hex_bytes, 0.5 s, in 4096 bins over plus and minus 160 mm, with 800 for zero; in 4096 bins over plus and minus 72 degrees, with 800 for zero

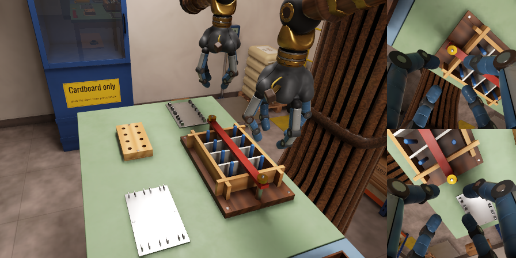R 96 378 914, 0 100 0, -60 0 80, 60, tips 0 -40 179, 39 0 179, 1 39 178, -40 0 178. L 216 377 591, 0 100 0, -97 0 -23, 60, tips 0 40 179, 39 0 179, 0 -40 179, -40 0 179. Base. Camera 1475, 3 53 84, 100 -5 0

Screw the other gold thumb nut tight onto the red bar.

80280A7FC800800800B248008008008008008008008008008008008007E88017FB800800800B0E800800800800800800800800800800800800800800800
